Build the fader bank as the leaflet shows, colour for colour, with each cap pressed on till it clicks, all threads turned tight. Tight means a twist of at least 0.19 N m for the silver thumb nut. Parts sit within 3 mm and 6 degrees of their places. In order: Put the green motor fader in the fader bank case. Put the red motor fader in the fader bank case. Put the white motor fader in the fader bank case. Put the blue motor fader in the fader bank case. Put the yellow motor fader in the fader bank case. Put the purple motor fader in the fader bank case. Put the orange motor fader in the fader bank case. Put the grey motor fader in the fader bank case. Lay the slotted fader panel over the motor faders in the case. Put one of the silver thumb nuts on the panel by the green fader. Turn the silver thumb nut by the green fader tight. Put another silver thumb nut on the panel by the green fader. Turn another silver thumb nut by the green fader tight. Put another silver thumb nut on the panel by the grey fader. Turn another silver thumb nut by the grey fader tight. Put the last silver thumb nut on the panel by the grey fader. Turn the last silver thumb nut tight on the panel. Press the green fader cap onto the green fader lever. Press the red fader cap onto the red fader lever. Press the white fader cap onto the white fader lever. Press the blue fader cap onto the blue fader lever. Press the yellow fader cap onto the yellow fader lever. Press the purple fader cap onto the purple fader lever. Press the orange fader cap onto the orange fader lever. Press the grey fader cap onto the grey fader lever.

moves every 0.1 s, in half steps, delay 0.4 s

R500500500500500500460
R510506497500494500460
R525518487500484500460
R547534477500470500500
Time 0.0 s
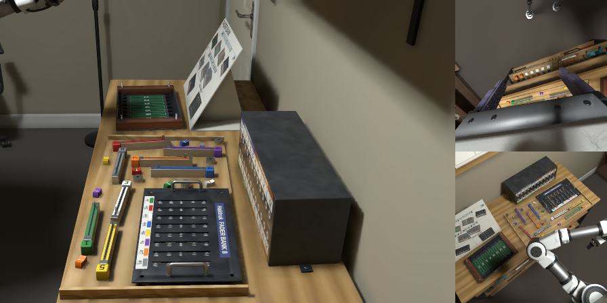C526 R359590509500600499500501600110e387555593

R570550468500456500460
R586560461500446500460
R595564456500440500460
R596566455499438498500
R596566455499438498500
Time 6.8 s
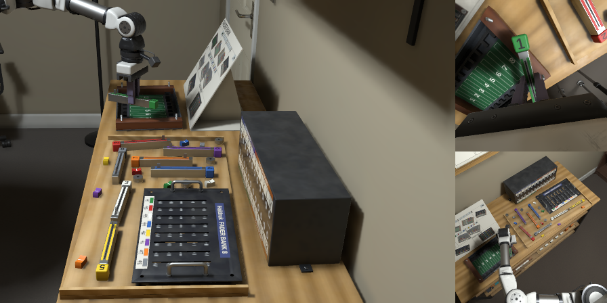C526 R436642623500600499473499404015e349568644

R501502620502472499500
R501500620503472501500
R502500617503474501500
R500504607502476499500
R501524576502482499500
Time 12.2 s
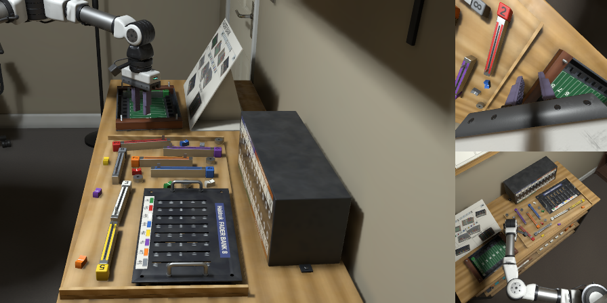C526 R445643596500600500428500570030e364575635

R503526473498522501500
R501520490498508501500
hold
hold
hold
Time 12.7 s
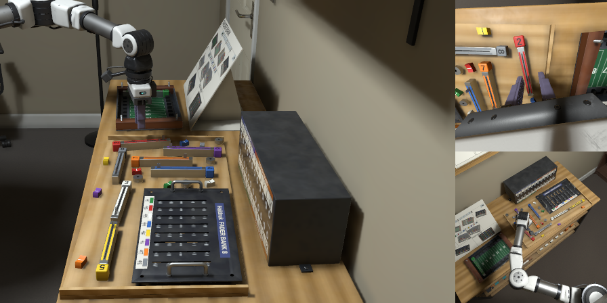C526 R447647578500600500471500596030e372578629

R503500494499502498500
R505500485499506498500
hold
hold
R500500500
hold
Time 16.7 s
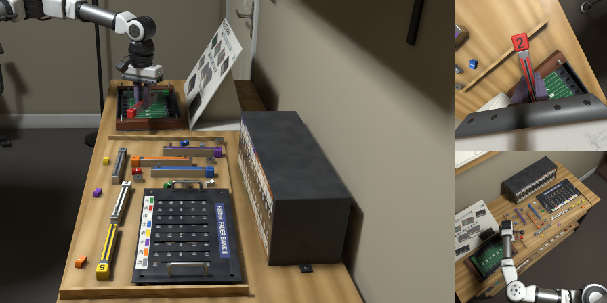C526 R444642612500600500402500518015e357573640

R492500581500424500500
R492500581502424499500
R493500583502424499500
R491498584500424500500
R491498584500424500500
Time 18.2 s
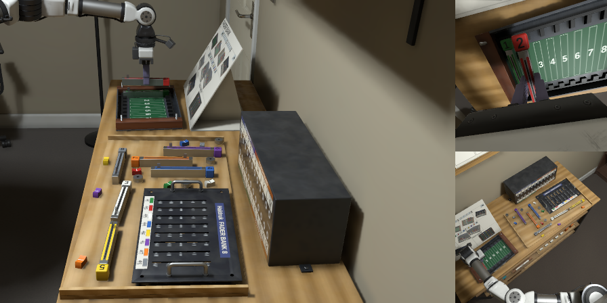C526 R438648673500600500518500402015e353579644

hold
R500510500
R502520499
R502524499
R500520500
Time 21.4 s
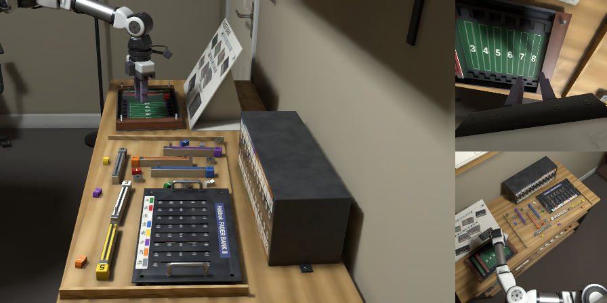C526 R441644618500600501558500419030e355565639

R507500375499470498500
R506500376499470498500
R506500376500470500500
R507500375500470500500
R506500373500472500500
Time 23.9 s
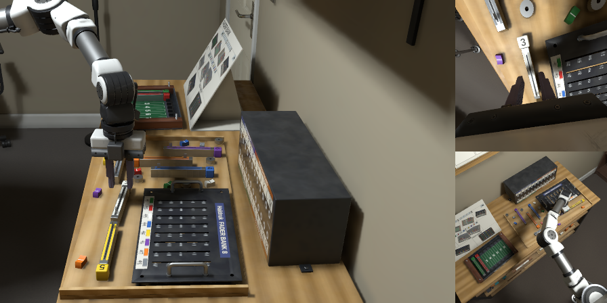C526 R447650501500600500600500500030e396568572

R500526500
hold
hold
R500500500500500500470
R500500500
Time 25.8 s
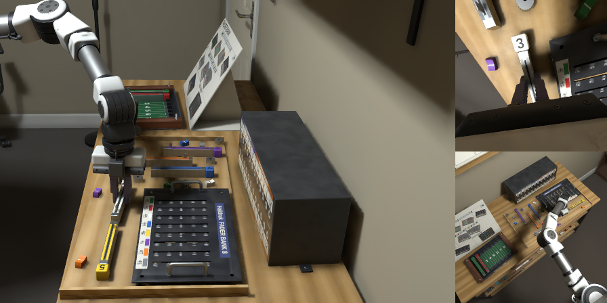C526 R447655500500600500600500500015e396571571

R494494620501528502500
R493500622501530502500
R494500620500530500500
R494498620498530501500
R495500621501530502500
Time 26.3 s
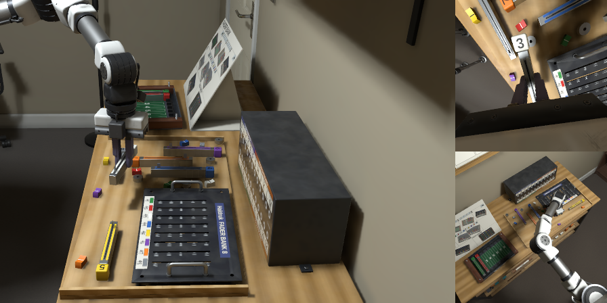C526 R446642521500600500599500483015e391561590

R495500621501528502500
R494500620500528500500
R494500620500530500500
R494500620500530500500
R495500621500528500500
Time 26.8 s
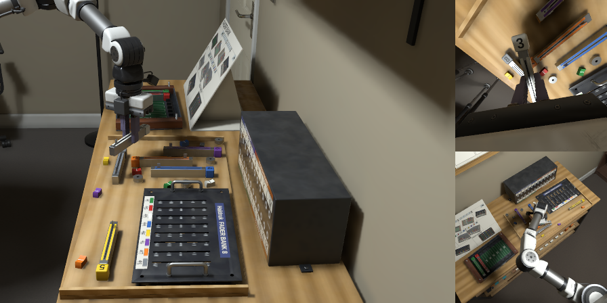C526 R445642555500600500590500456015e379560613

R495500621500528500500
R494500620500530500500
R494500620500530500500
R495500621500530500500
R495498621501530502500
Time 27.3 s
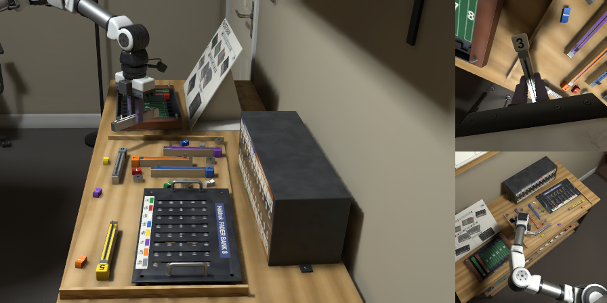C526 R443642588500600500574499433015e366561630

R494498620501530502500
R494500620500530500500
R494500620502530499500
R494500620502528499500
R494500620500528500500
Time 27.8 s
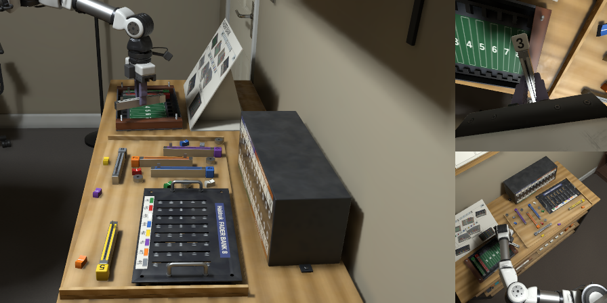C526 R442642621500600500552500415015e355565640

R496500616500528500500
R495506605500526500500
R497524574502520499500
R498544540502512499500
R500550516
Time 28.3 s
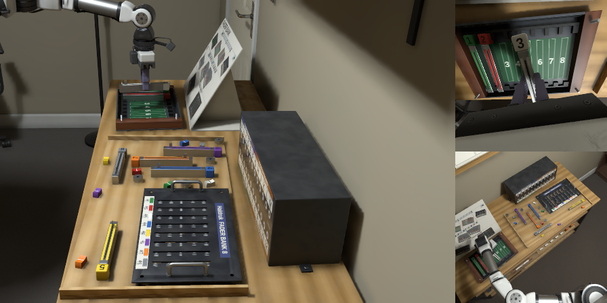C526 R440642654500600499527500404015e351572643

R502544503
R502524499
hold
hold
hold
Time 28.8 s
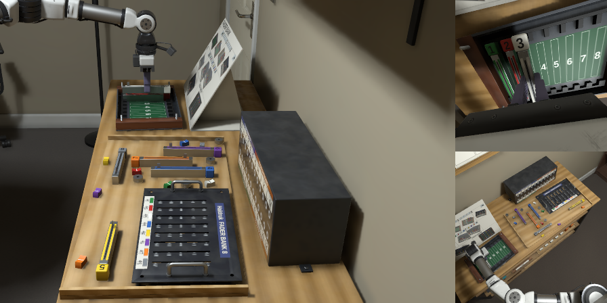C526 R440652665500600500517500402015e353579644

hold
R500510500
R497520499
R497524499
R500522500
R502520499
R500518500
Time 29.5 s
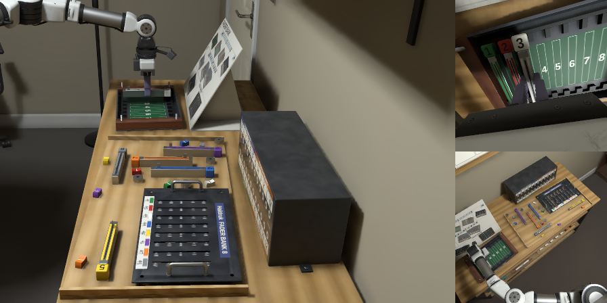C526 R440655665500600500517500402015e353581644

R500510500
R500502500
hold
hold
R500500500500500500510
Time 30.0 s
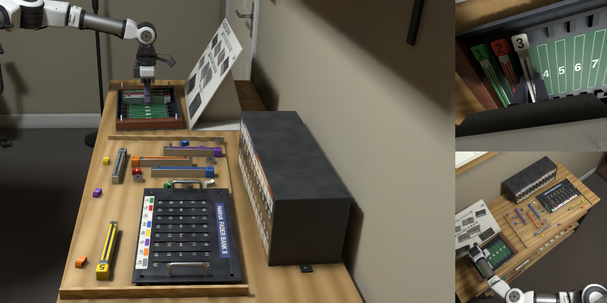C526 R439660665500600500517500402015e353583644

R500500500500500500507
hold
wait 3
R500490500
R500472500
R497450499
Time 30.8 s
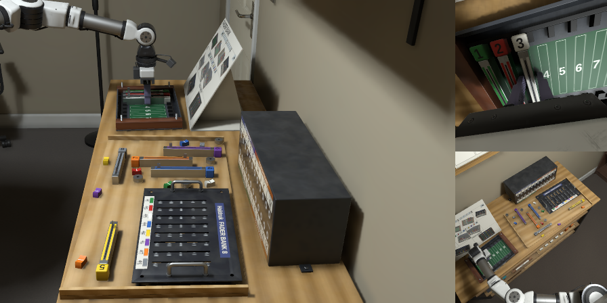C526 R440660665500600500517500402025e353583644

R493430500
R472432496
R442454492
R430478492
R443492494
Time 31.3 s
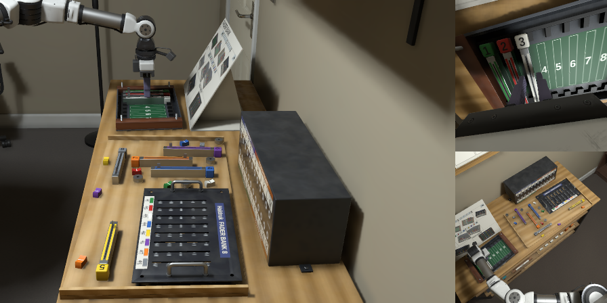C526 R439650665500600500518500402022e351578644

R466500494
R486502496
hold
R498500501
hold
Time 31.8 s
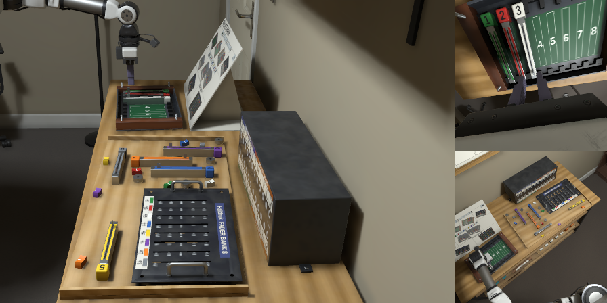C526 R425643663501600501517500402022e336570650

B504501500
B515502500
B531505500
B544507500
B552508500
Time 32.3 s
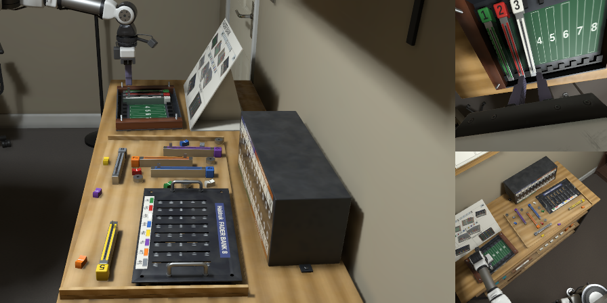C526 R425643663501600500517500402022e336570650

B553508501
B548508501
B537506500
B522504500
R497496499500500500500
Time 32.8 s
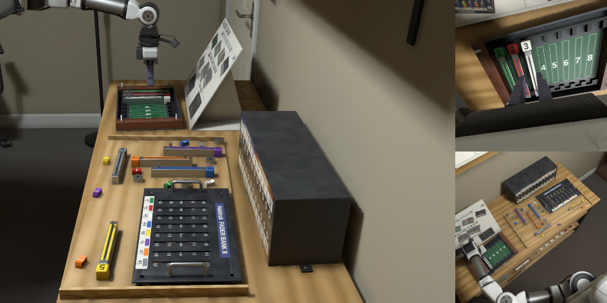C526 R448644667500600500518500402022e359570654

hold
hold
hold
hold
hold
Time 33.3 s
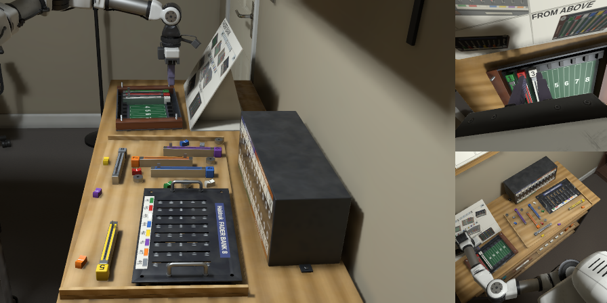C526 R459643669500600500518500402022e370570656

hold
R503500477500500500508
R508500451
R514500417500502500500
R518500392500504500500
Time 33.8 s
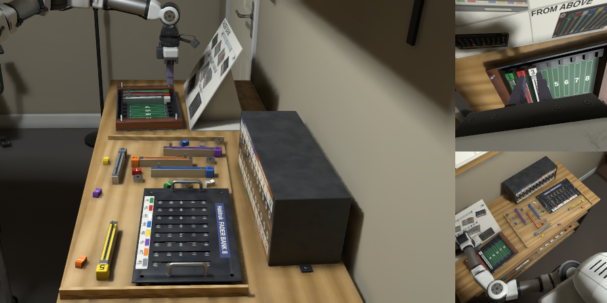C526 R458643669500600500518500402022e370570656

R519500379
R520500377500502500500
R519500375
R519500375500504500500
R519500375
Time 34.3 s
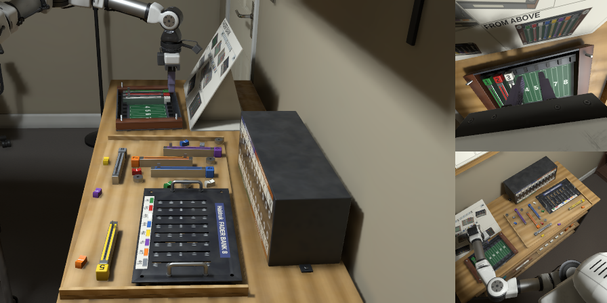C526 R462644646500600500516500401030e374567654

R519500375498502501500
R519500375498502501500
R522500376500504500500
R522500376
R519500375500502500500
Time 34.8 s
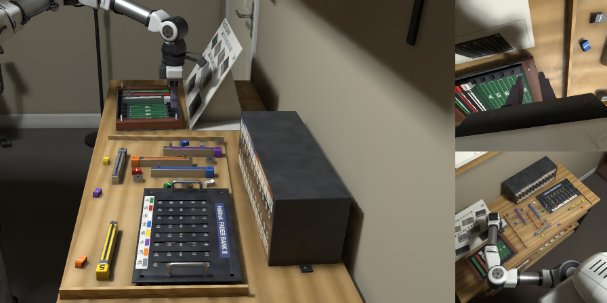C526 R468644611500600500514500401030e387564646

R519500375
R520500377499504498500
R519500375
R519500375
R519500379498502501500
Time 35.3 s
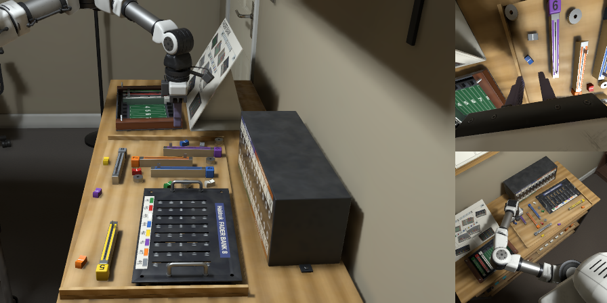C526 R473644577500600501511501401030e405564632

R518502389500504500500
R513514423
R505526462
R502520487
hold
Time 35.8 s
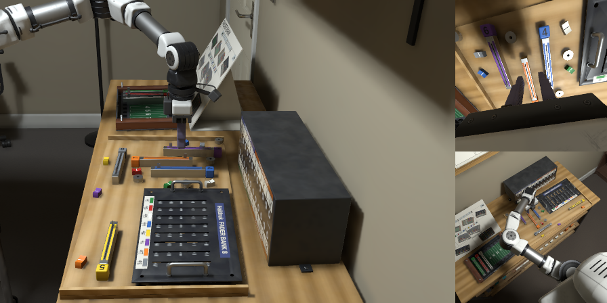C526 R478644544500600500508500400030e420566610

hold
R501500502
R501504502
R504516502
R504530502
R503538501
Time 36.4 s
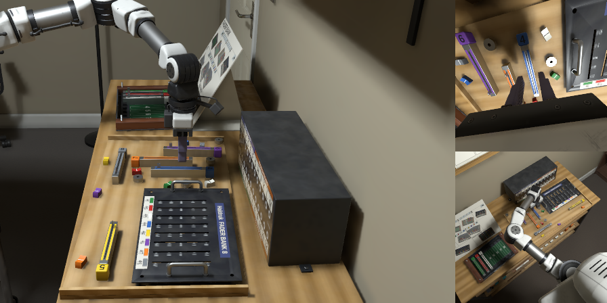C526 R479647538500600500508500400030e423568606

R503540501498502501500
R503536501
R500532500
R499518498
hold
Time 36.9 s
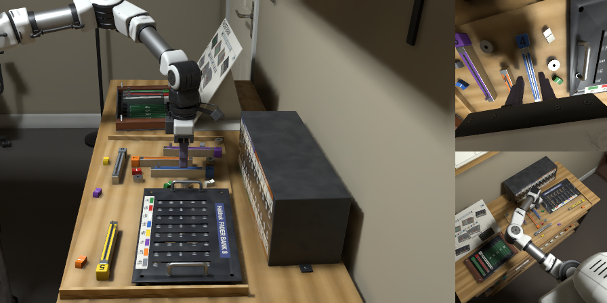C526 R480654539500600500508500400030e424573606

R500500500
R500500500500500500470
hold
hold
hold
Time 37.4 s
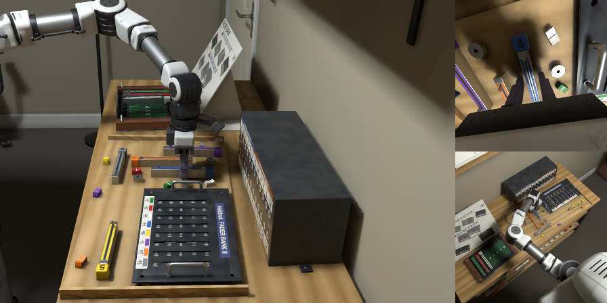C526 R480660539500600500507500400030e424575606

hold
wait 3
R500480500
R499454503
R495426515
R489414532500498500500
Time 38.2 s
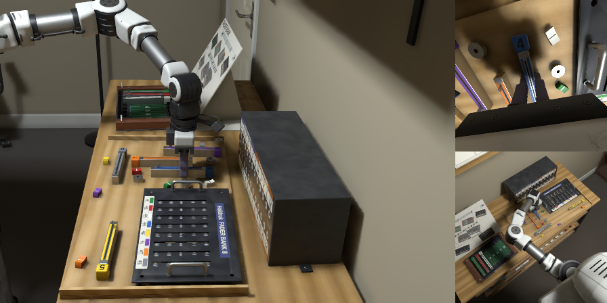C526 R480659539500600500507500400015e424575606

R480440568
R468474600500498500500
R465494614500496500500
R463498615
R462500613501498502500
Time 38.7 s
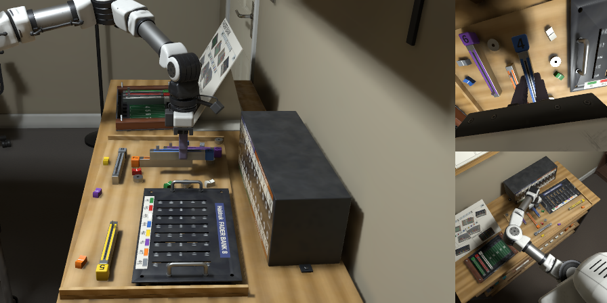C526 R478644544500600500508500400015e419565613

R462500613501498502500
R463500615501496502500
R463500615
R463500615500498500500
R463500615500496500500
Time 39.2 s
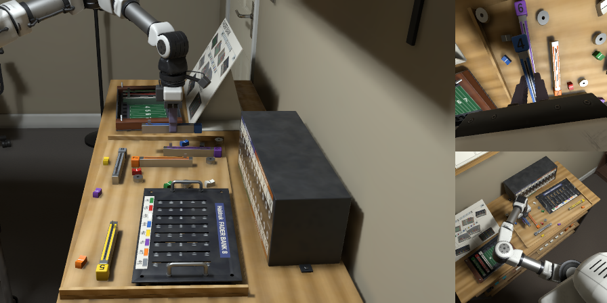C526 R468642575501600500510500401015e400561635

R463500615e424508545
R462500613501498502500e427510538
R462500613500496500500e428504531
R463500615
R463500615500498500500
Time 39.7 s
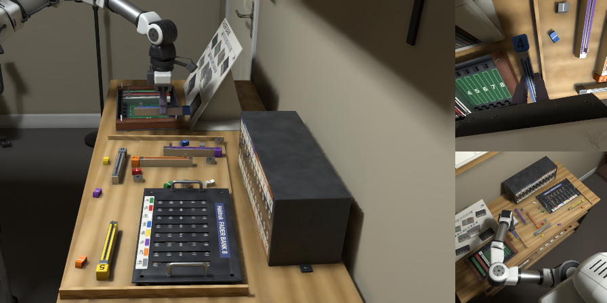C526 R458642606501600500513500401015e379561650

R465500614501496502500
R465502609
R467506601500498500500
R477524572
R488544539
